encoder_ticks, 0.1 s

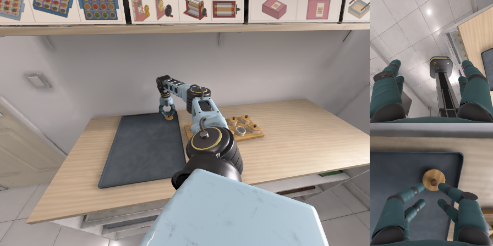R joints 62 72 -63 43 -95 84 -61, 418 -670 62, 0 0 -100, -86 -50 0, 25, tips 18 -20 131, 19 21 131, -19 21 131, -19 -20 131. L joints 120 31 -106 70 -66 98 -52, 545 190 312, 0 0 -100, 0 -100 0, 112, tips 19 66 131, 19 -66 131, -19 -66 131, -19 66 131. Torso joints 731. Base. Head -70 42. Camera 82 -81 578, 25 -70 -67, -94 -34 0
2753,2872,1328,2537,965,3000,1351,25,18,-20,131,19,21,131,-19,21,131,-19,-20,131,3415,2400,838,2850,1299,3168,1453,112,19,66,131,19,-66,131,-19,-66,131,-19,66,131,731,0,0,2048,1249,2526

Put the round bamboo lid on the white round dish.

2745,2876,1327,2543,970,2993,1351,25,19,-20,131,19,21,131,-19,20,131,-19,-20,131,3415,2399,838,2849,1299,3168,1452,112,19,66,131,19,-66,131,-19,-66,131,-19,66,131,731,0,0,2048,1250,2526
